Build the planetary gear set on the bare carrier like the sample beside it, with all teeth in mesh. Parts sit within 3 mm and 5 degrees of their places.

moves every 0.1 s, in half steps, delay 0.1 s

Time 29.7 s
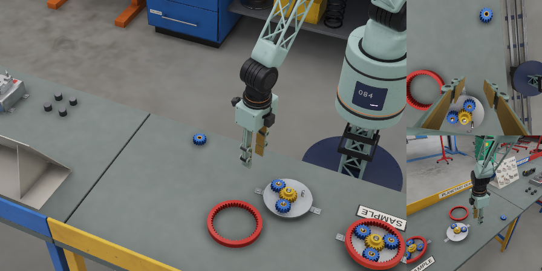C544 R535843584501600499560500580061e593668635

R420500574503480504500
R421500572503480504500
R420500574502482502500
R420502574502482502500
R420504574501482504500
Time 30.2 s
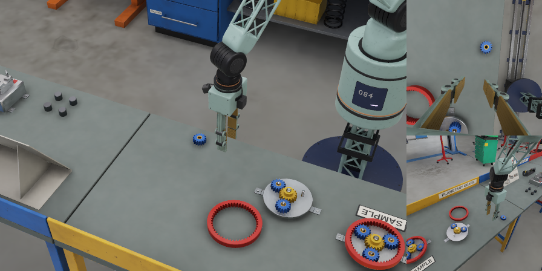C544 R515843602501600499546500589061e580671647

R421508572501482504500
R425518569502482502500
R434528557502486502500
R452538543503492504500
R471536527501496504500
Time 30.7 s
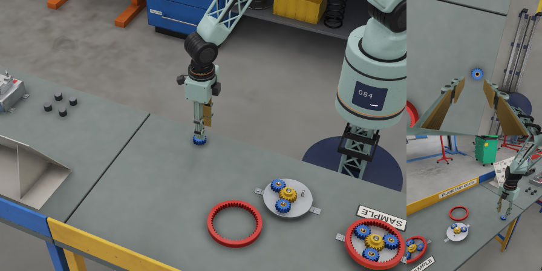C544 R497849620502600500533500594061e568678656

R486530511501498504500
R496516503
hold
R502502500
hold
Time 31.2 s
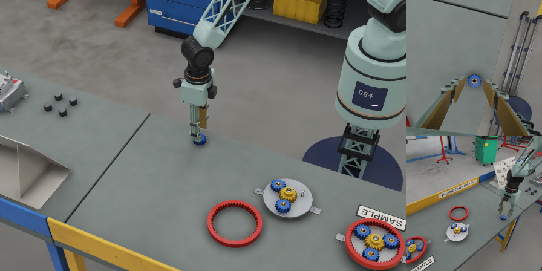C544 R495852620500600500533500595061e566680656

hold
R500510500
R500520500
R500532500
R500534500
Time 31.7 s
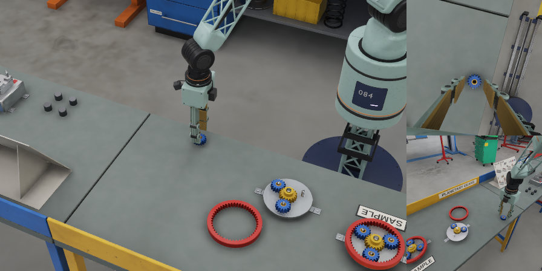C544 R496858620500600500533500595061e564682655

R500530500
R500520500
R500508500
hold
hold
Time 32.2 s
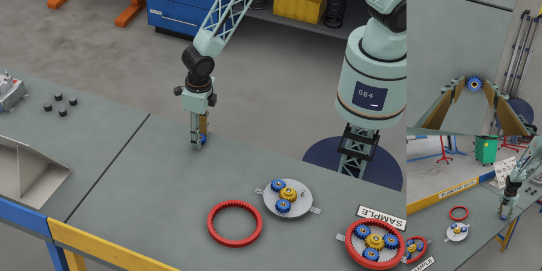C544 R495861620500600500533500595061e562685654

R500500500500500500460
R500500500500500500460
R500500500500500500460
R500500500500500500460
R500500500500500500460
R500500500500500500490
R500498500500500500490
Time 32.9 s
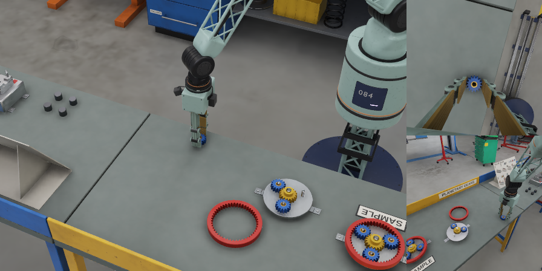C544 R495861620500600500533500595049e562685654

R500486500500500500490
R500470500
R505442495500498500500
R512422489
R535422472502494500500
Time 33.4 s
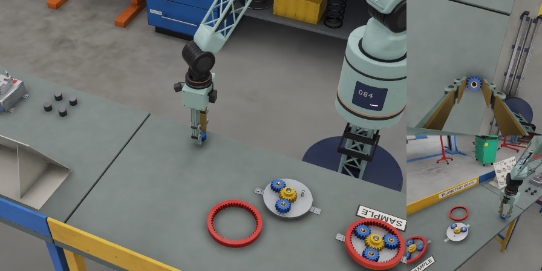C544 R496853620500600500532501595048e568678656

R558440453502488500500
R575470437502484500500
R582488434502484498500
R584500431499486496500
R584500431499486496500
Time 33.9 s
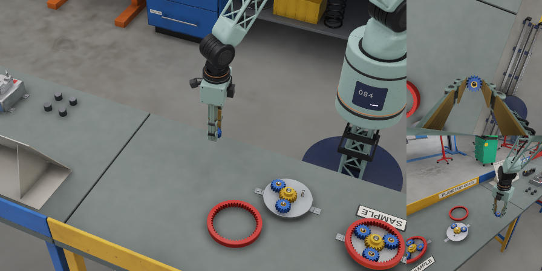C544 R516842604499600501520499598048e582670647

R584496431498484498500
R584500431498484498500
R584500433497484496500
R584500431499484496500
R584498431499486496500
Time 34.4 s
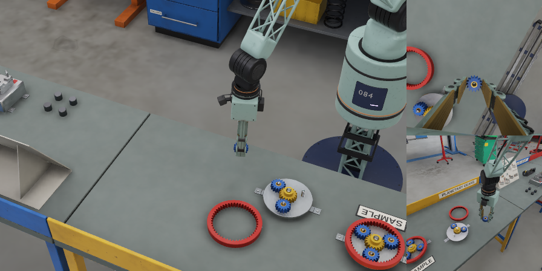C544 R536842587499600501506500600048e595667636

R584498431499486496500
R584498433497484496500
R584498431498484498500
R584498431498484498500
R584500431500484498500
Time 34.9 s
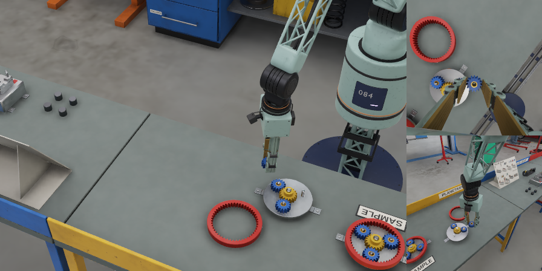C544 R561842567499600501490499600048e608666625

R582500434499486496500
R577502437497488496500
R565508448497492496500
R549514459498494498500
R528518476
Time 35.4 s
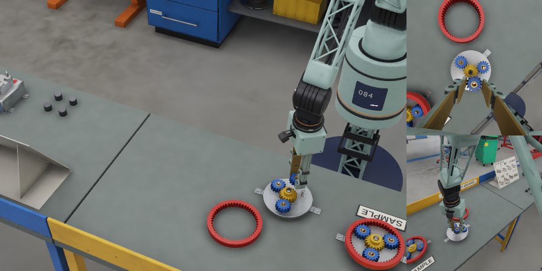C544 R579843553499600501481499598048e619668615

R512516489
R504510497
R500504500
hold
hold
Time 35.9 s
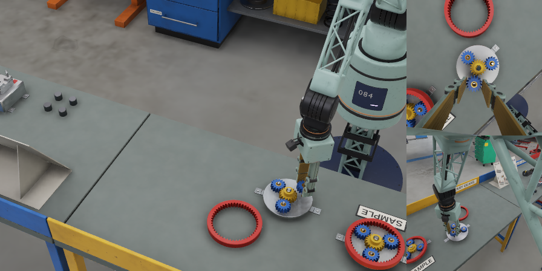C544 R581847550500600500480500598048e619669613

R500504502500502500500
R500510502
R500514500
R500512500
R500512500
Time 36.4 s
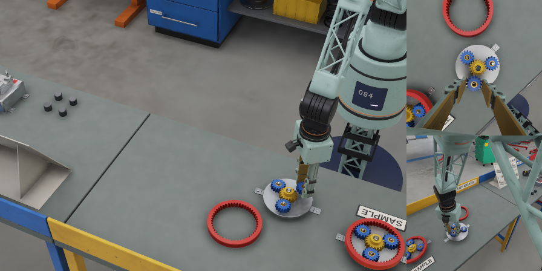C544 R581849551500600500481500598048e618671612

R500514500
R500518498
R500518498
R500518498
R500518498
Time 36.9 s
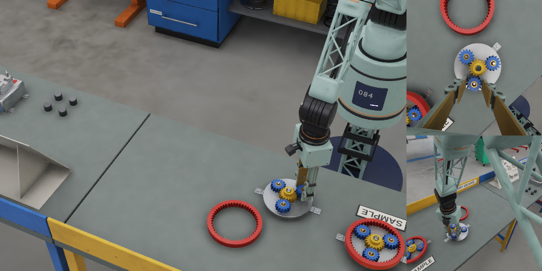C544 R581854551500600501481499598048e617673610

R500510498
R500506498
hold
hold
R500502498500500500512
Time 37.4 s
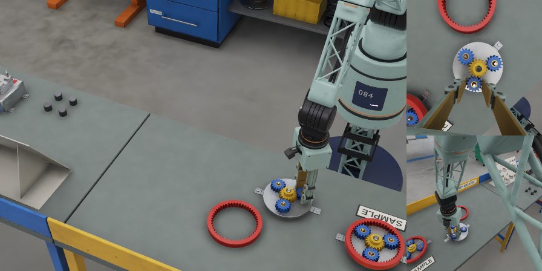C544 R581856551500600500481500598048e616674609

hold
hold
R500502500
hold
hold
